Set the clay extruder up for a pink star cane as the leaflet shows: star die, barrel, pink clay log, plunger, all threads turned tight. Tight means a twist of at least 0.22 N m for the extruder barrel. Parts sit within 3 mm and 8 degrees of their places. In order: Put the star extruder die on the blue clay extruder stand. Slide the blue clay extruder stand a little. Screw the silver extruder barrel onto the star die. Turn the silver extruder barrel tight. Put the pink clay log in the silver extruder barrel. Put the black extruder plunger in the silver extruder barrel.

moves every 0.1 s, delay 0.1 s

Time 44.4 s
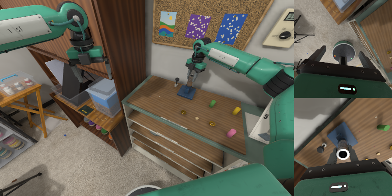C543 R572598403500600500544500410035e622552323 L443562349500600500598500521110e374519287

R499498498501555500500
R499498498501555500500e498497501
R499498498501553500500
R499498498501545499500
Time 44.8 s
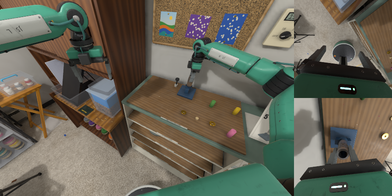C543 R572597403500600500464500407035e622551323 L443562348500600500598500521110e374519287

R499498498501533499500
R499498498501518499500
hold
hold
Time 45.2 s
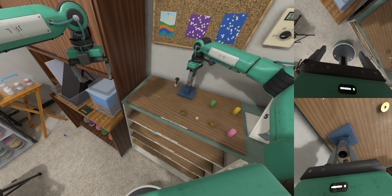C543 R572597403500600499423499436035e622551323 L443562349500600500598500521110e374519287

R499498498500500500500
hold
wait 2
R499498498501486499510
R499498497501471500500
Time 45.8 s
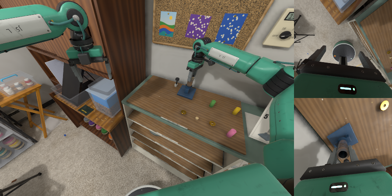C543 R572597403500600499422499437035e622551323 L443562349500600500598500521110e374519287

R499498497500458500500
R499498499499449500500
R499499500500446500500
R499499499500446500500
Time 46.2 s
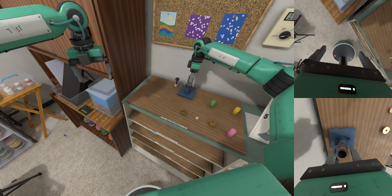C543 R572597403500600500470500404045e622552323 L443562349500600500598500521110e374519287

R500498498500445500500e497498503
R499498498499445500500
R499498499499445500500
R499499499500446500500
